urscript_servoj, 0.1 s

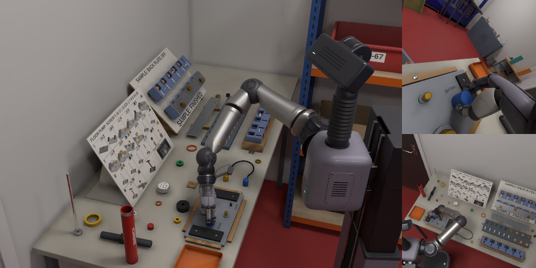R joints 111 45 45 111 135 33 115, 413 -52 45, 0 0 -100, -5 100 1, 25, tips 14 20 104, 21 57 105, 5 58 105, -8 36 47. Torso joints 703. Base. Camera 400 1149 1126, 3 -85 -53, -100 -4 0
servoj([1.9450, 0.7900, 0.7890, 1.9306, 2.3637, 0.5712, 2.0098])
rq_move(177)
set_thumb([0.014, 0.020, 0.104])
set_index([0.021, 0.057, 0.105])
set_middle([0.005, 0.058, 0.105])
set_ring([-0.008, 0.036, 0.047])
set_torso([0.703])
set_base([0.000, 0.000, 0.0000])

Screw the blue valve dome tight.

servoj([1.8974, 0.7745, 0.8518, 1.8735, 2.3892, 0.6923, 1.8792])
rq_move(164)
set_thumb([0.014, 0.018, 0.104])
set_index([0.021, 0.060, 0.105])
set_middle([0.005, 0.060, 0.105])
set_base([0.000, 0.000, 0.0003])
